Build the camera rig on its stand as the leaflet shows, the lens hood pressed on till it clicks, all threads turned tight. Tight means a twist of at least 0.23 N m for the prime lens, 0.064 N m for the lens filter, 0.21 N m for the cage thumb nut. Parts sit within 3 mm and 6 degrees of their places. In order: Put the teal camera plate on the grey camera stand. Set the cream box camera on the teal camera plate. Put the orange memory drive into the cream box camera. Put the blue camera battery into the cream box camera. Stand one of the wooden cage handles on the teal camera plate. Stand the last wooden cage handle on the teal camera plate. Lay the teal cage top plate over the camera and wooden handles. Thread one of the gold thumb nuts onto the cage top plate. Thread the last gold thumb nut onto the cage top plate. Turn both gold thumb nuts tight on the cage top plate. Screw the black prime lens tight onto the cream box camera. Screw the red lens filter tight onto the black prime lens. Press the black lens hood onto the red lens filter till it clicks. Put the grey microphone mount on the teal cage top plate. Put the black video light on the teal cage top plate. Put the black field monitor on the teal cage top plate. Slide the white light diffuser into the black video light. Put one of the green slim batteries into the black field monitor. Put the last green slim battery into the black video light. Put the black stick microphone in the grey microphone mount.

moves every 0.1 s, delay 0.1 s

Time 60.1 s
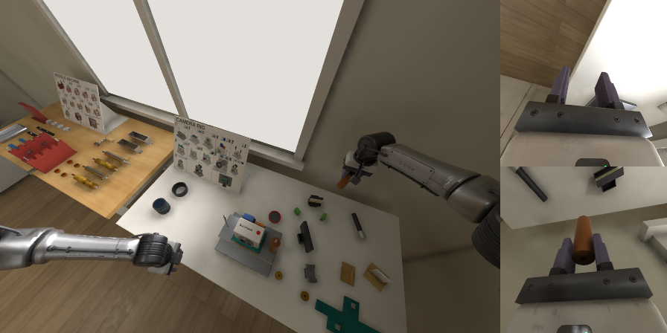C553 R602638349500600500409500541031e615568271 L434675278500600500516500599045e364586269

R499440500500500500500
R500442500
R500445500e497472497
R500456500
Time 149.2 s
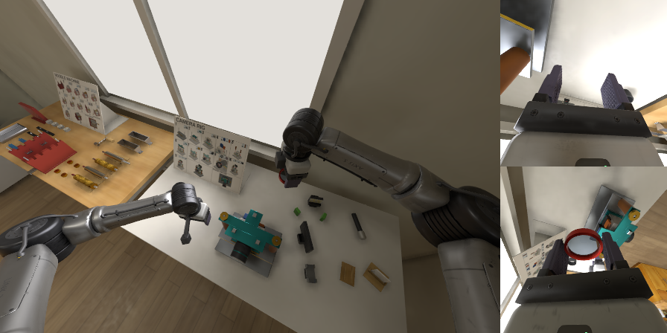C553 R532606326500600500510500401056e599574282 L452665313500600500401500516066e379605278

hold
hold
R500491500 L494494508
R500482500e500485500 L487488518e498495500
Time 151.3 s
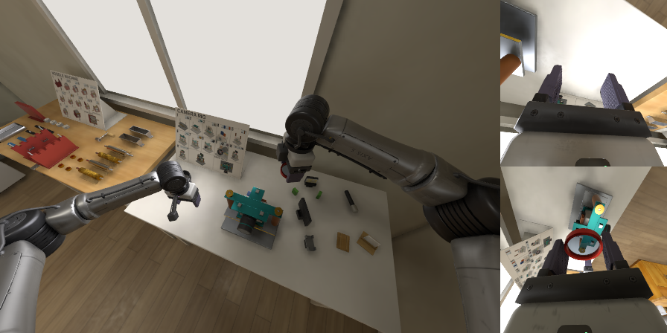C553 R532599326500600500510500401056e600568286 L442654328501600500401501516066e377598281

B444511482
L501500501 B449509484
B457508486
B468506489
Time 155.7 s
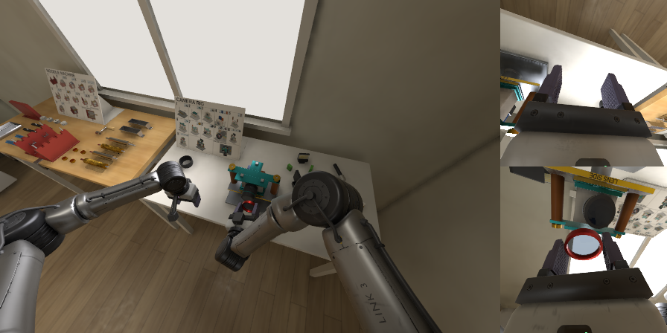C553 R502650320529524593411543517056e540574291 L441655328500600500401500516066e376598279

R492515502498493455500e484529493
R492516504498495456500e491530493
R494517509498497463500e493530493
R496516514499498472500e495526493
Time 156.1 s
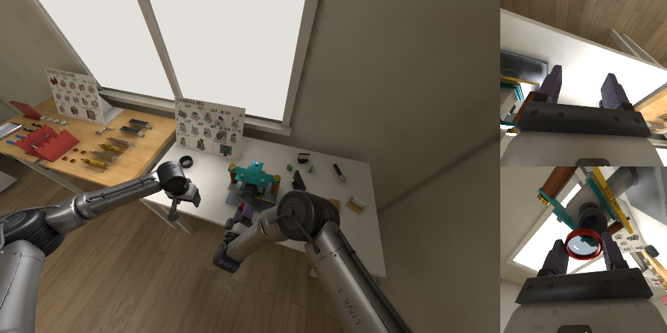C553 R498657322530506595455589509056e533587288 L441655328500600500401500516066e376597279

R500510519499499484500e500516496
R504505520499499493500e505507500
R504501513
R501499504500500500500
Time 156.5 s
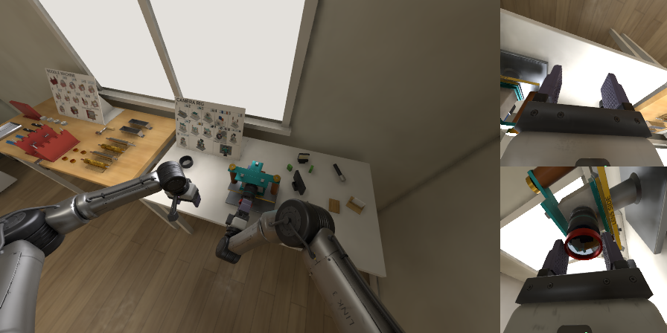C553 R499660330529500596475597507056e533594286 L441654328500600500401500516066e376597279

R499499500
hold
hold
R502501503
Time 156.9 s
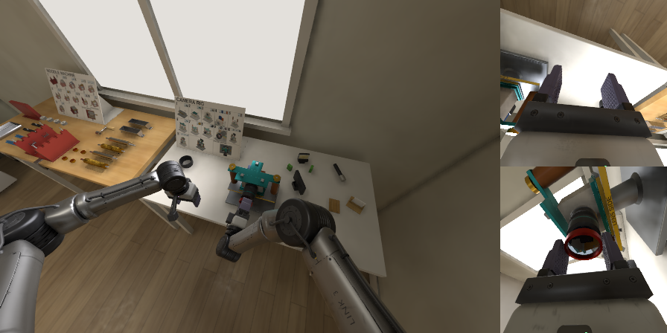C553 R498660330530500596475597507056e534594286 L441654328500600500401500516066e376597279

R502501506
R502500508
R502499508
R502499506
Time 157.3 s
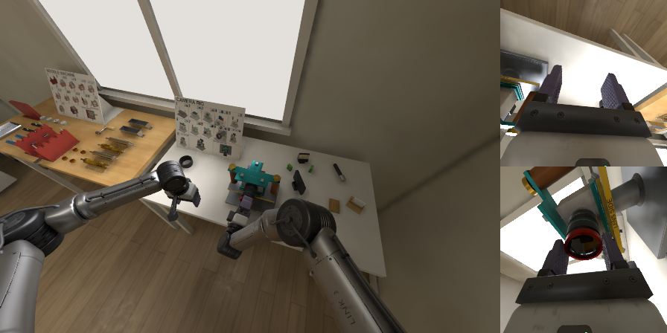C553 R499660333530500596475597507056e534594286 L441654328500600500401500516066e376597279

hold
hold
hold
R500500501507500523500e502502500
R500500501514500546500e502502500
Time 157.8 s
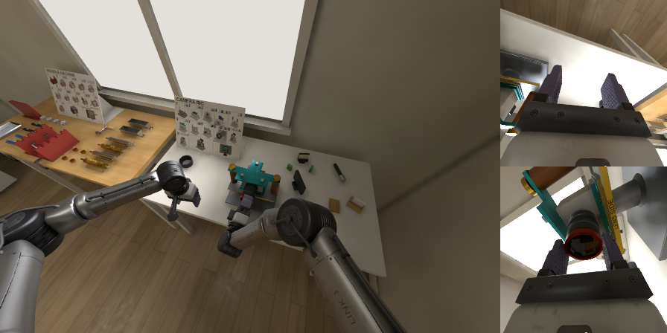C553 R500660333530500596475597507056e534594286 L441654328500600500401500516066e376597279

R500500501517500555500e501500500
R500500501517500555500e500500500
R500500501517500555500e500500500
R500500501517500555500e500500500
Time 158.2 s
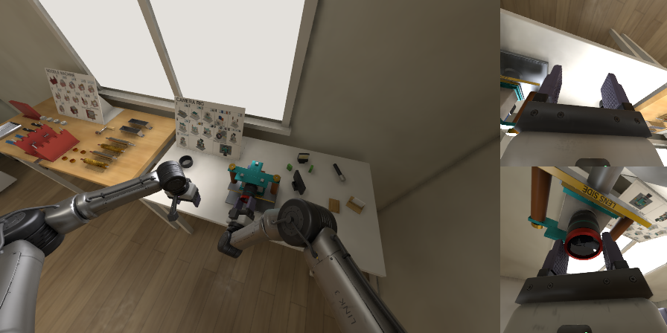C553 R500660333530500596417549526056e535595286 L441654328500600500401500516066e376598279

R500500501517500555500e500500500
R500500501517500556500e500500500
R500500501517500556500e500500500
R500500501517500555500e499500500
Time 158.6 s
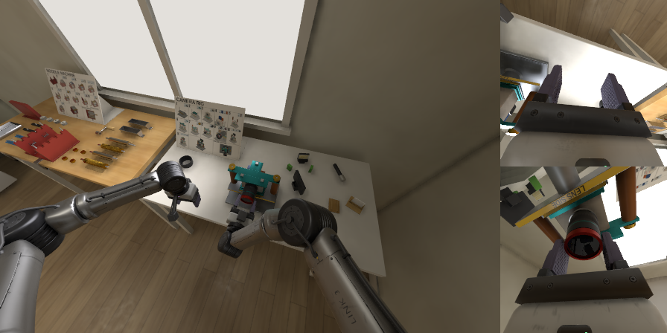C553 R500660333530500596411465528056e535595286 L441655328500600500401500516066e376598279

R499500501517500555500e499500500
R499500501517500555500e500500500
R500500501517500555500e500500500
R500500501517500555500e500500500
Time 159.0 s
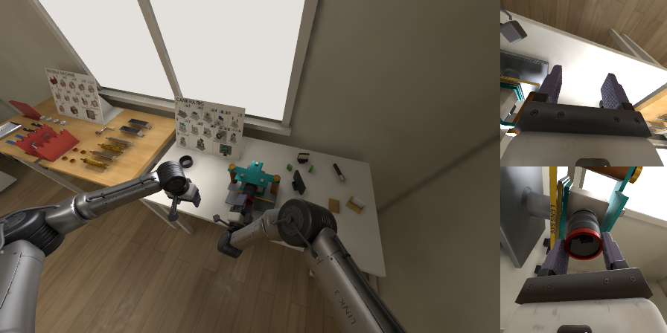C553 R500660333530500595468406510056e535595286 L442655328500600500401500516066e376598279

R500500501517500555500e500500500
R500500501517500555500e500499500
R500500501517500555500e500499500
R500500501517500555500e500499500
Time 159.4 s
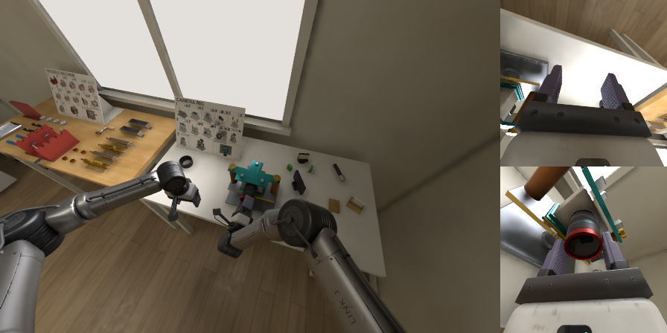C553 R500661333530500595549414485056e535595286 L441655328500600500401500516066e376598279

R500499501517500555500
R500499501517500555500
R500500501517500555500
R500500500516500551500
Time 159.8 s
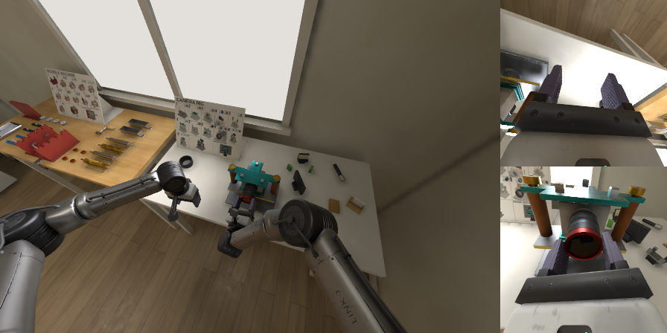C553 R500661333530500595594484470056e535596286 L441655328500600500401500516066e376598279

R499500498510499532500e496497500
R499499496
R498499496
hold
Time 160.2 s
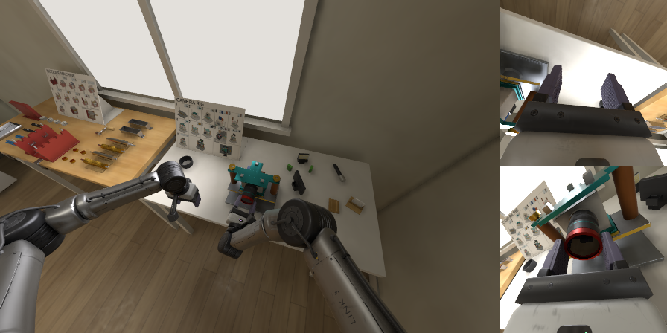C553 R499661333529500596590535473056e535595286 L441655328500600500401500516066e376598279

hold
R499500499
R499500500500500500510
hold
hold
